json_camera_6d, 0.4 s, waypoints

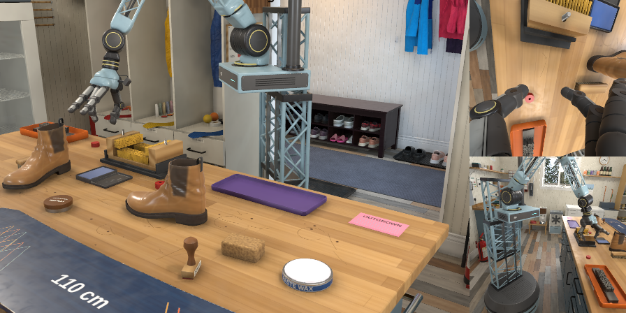R -481 -144 1764, -15 99 5, -52 -4 -86, 63, tips 0 -50 176, 30 121 160, 0 36 178, -30 122 159. Base. Camera 530, -1 -95 -31
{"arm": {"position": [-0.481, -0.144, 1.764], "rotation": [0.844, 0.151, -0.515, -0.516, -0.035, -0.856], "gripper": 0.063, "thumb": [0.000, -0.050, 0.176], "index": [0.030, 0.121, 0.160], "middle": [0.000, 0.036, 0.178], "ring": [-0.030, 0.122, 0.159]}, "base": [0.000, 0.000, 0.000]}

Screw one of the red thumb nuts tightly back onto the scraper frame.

{"arm": {"position": [-0.508, -0.133, 1.803], "rotation": [0.997, 0.074, 0.015, 0.003, 0.165, -0.986], "gripper": 0.045, "thumb": [0.000, -0.040, 0.176], "index": [0.030, 0.125, 0.157], "middle": [0.000, 0.027, 0.177], "ring": [-0.030, 0.124, 0.157]}, "base": [0.000, 0.000, 0.000]}
